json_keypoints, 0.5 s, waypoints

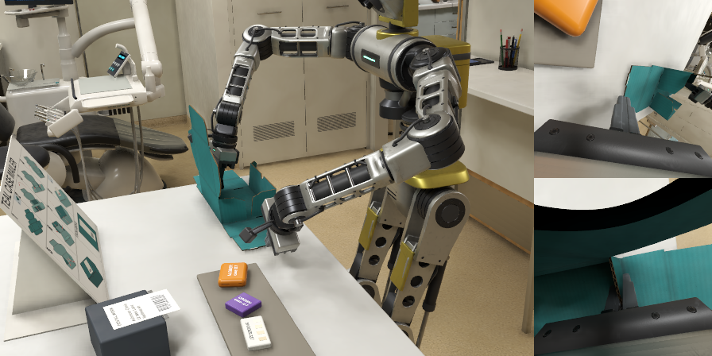R 510 -125 867, 26 4 -97, 12 -99 -1, 2. L 446 260 879, 7 -70 -71, 7 -70 71, 0. Base. Camera 700 1446 1502, -19 -91 -36, -97 23 -5
{"right": {"points": [478.9, -130.2, 982.6, 508.6, -114.2, 866.8, 511.3, -136.4, 866.6]}, "left": {"points": [437.2, 344.1, 963.6, 446.6, 252.5, 886.0, 445.2, 266.6, 871.8]}, "base": [0.0, 0.0, 0.000]}

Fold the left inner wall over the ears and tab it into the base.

{"right": {"points": [474.7, -137.9, 967.9, 501.2, -115.2, 852.7, 503.4, -135.0, 851.0]}, "left": {"points": [436.9, 317.6, 954.4, 447.0, 226.2, 876.7, 445.5, 240.2, 862.5]}, "base": [0.1, 0.0, 0.000]}
